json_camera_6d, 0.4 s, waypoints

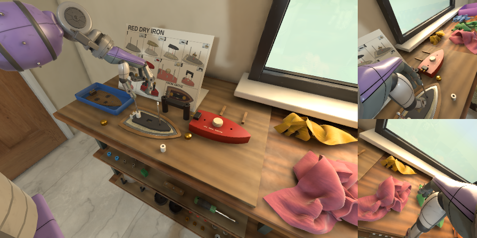R 382 141 199, 0 73 68, 65 -52 55, 96, tips 15 -12 123, 21 106 124, 4 106 125, -13 107 122. L -117 -82 486, 15 88 46, -87 34 -37, 30, tips 15 -24 125, 24 -69 125, 6 -69 126, -10 -40 66. Base. Head 41 43. Camera 457, 0 -73 -68
{"right": {"position": [0.382, 0.141, 0.199], "rotation": [-0.756, -0.446, 0.479, 0.654, -0.515, 0.554], "gripper": 0.096, "thumb": [0.015, -0.012, 0.123], "index": [0.021, 0.106, 0.124], "middle": [0.004, 0.106, 0.125], "ring": [-0.013, 0.107, 0.122]}, "left": {"position": [-0.117, -0.082, 0.486], "rotation": [0.475, 0.344, -0.810, -0.868, 0.336, -0.366], "gripper": 0.030, "thumb": [0.015, -0.024, 0.125], "index": [0.024, -0.069, 0.125], "middle": [0.006, -0.069, 0.126], "ring": [-0.010, -0.040, 0.066]}, "base": [0.000, 0.000, 0.000], "head": [0.713, 0.750]}

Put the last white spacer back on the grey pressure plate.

{"right": {"position": [0.382, 0.141, 0.199], "rotation": [-0.756, -0.446, 0.479, 0.654, -0.515, 0.554], "gripper": 0.096, "thumb": [0.015, -0.012, 0.123], "index": [0.021, 0.106, 0.124], "middle": [0.004, 0.106, 0.125], "ring": [-0.013, 0.107, 0.122]}, "left": {"position": [-0.058, 0.028, 0.478], "rotation": [0.313, 0.390, -0.866, -0.945, 0.221, -0.242], "gripper": 0.030, "thumb": [0.014, -0.025, 0.125], "index": [0.024, -0.069, 0.125], "middle": [0.006, -0.069, 0.126], "ring": [-0.010, -0.040, 0.066]}, "base": [0.000, 0.000, 0.000], "head": [0.712, 0.751]}
